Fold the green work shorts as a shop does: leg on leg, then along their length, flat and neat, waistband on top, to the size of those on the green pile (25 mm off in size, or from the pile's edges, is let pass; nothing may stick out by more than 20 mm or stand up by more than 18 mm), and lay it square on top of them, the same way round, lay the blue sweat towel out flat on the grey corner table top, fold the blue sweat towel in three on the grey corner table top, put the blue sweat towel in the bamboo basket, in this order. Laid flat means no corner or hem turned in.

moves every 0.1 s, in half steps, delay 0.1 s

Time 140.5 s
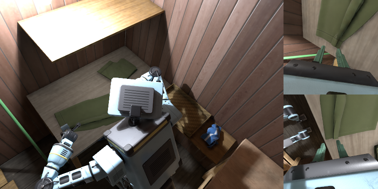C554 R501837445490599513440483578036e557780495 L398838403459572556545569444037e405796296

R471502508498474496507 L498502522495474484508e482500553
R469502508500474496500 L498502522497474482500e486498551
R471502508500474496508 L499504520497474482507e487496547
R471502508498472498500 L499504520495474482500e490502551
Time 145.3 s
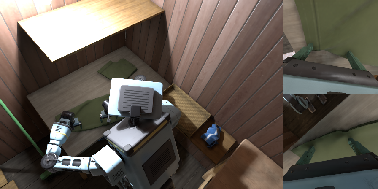C554 R474860435500600500405500469109e532796486 L408859409500600501593500536110e401807333

R512498469 L514500471
R512496469e485492491 L514496469e498490474
R512490469 L514490469
R508478473 L510476475
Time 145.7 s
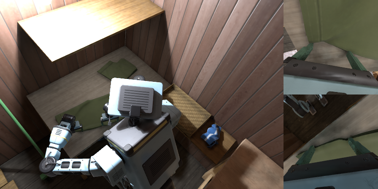C554 R477859428500600500405500469109e529796485 L411859403500600501593500536110e401806327

R507468479 L509464481
R505466486 L505462488
R503468490 L503466490
R502478494 L502476494498500500500
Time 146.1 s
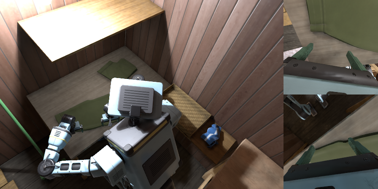C554 R478852424499600500405499469109e527792483 L412851399500600501593500536110e400803323

R502488496 L502484498
R500494498
L500498500
hold
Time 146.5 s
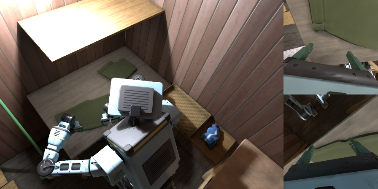C554 R478849423500600500405500469109e527791483 L413848398500600500593500536110e400802322

hold
R500496500 L500496500
R500486502502500500500e500504498 L500486500e504502500
R500472502e504502496 L500472500e506498502
R500462500e506490496 L500460500e508488501
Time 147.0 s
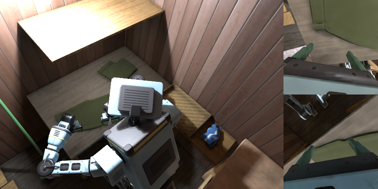C554 R478847423500600500405500469109e527791483 L413846398500600500593500536110e400802322

R500452500e506480494 L500450500502500500500e508480503
R498444500e506474494 L500444502502500502500e508474503
R500448500e506468494 L500448500e508470505
R500456500502500502500e508466493 L500454500e508466503
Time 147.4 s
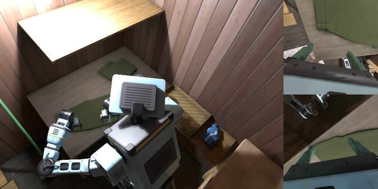C554 R478835423500600500405500469109e528787482 L413834398499600501593500536110e402797323

R500456500e508464493 L498456500e508464501
R500456500e508464493 L498456502e508464501
R500458502e509466491 L500458500e510466501
R500458500e511464491 L500458500e512464499
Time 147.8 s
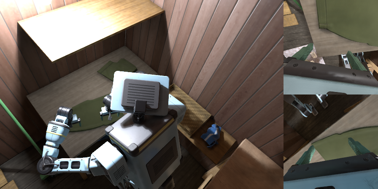C554 R478826423499600501405499469109e529779480 L412824398499600501593500536110e404790324

R498458500e511460489 L500458500e512462499
R500462500e511464489 L502462500e514466499
R500464498e513470487 L502466500e516470499
R500472498498500500500e517474485 L500474500e518472499
